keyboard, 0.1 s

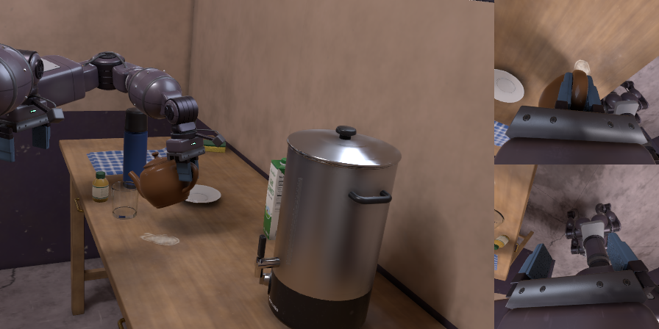R -437 397 1093, 0 100 0, -34 0 -94, 94. L -103 519 1338, 18 98 -12, -55 0 -83, 17. Camera 1506, 3 33 94, 99 -10 0

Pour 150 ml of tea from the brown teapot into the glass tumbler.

L> a3 r7 w2 k2 l2 x17
